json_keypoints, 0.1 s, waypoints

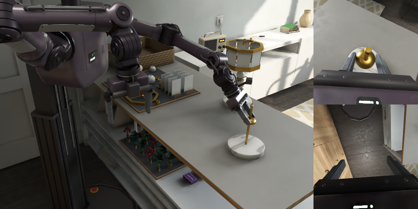R 383 -278 1121, 0 0 -100, 69 72 0, 110. L 730 180 902, 62 -15 -77, -24 -97 0, 51. Base. Camera 709 -1023 1594, -27 83 -48, 95 31 -1
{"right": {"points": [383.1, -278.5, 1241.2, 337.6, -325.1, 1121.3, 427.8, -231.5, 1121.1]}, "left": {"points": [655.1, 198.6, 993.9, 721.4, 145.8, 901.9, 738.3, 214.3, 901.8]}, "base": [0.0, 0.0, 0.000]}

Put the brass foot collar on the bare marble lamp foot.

{"right": {"points": [383.3, -278.8, 1241.0, 337.8, -325.4, 1121.1, 428.0, -231.8, 1120.9]}, "left": {"points": [654.6, 197.9, 924.7, 723.0, 150.6, 833.0, 737.0, 209.8, 833.1]}, "base": [0.0, -0.2, 0.000]}
